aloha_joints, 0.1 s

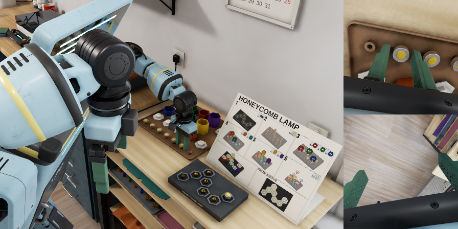R joints 11 140 53 98 -36 105 -134, 349 -254 500, 0 0 -100, 0 100 0, 110. L joints 107 76 -102 110 82 -73 85, 421 420 27, 0 -1 -100, -76 65 0, 33. Torso joints 432. Base. Camera 509 -712 927, -10 83 -55, 99 15 4
[1.876, 1.322, -1.785, 1.919, 1.434, -1.275, 1.487, 0.30, 0.190, 2.435, 0.922, 1.710, -0.620, 1.834, -2.344, 1.00, 0.432, 0.000, 0.000, 0.000]

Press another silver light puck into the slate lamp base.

[1.876, 1.322, -1.785, 1.920, 1.434, -1.275, 1.487, 0.30, 0.190, 2.435, 0.922, 1.710, -0.620, 1.834, -2.344, 1.00, 0.432, 0.000, 0.000, 0.000]
